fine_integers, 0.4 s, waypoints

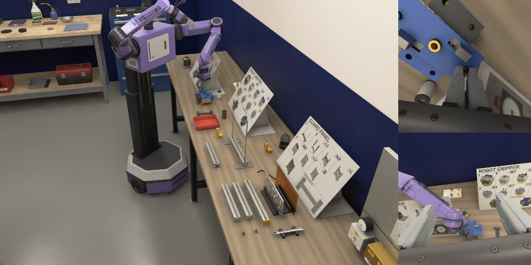R 389 49 559, 47 67 -57, 82 -57 0, 94. L 372 171 84, 0 0 -100, -99 15 0, 8. Base. Camera 1741 -1558 1138, -53 65 -54, 78 63 -2
38891,4893,55950,-21838,-11343,-11354,9400,37206,17123,8359,20427,-23865,-25,824,0,0,0

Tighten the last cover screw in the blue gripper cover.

38857,4924,56009,-21886,-11276,-11386,9400,37879,16490,8338,7092,-30607,-25,26,72,0,-6
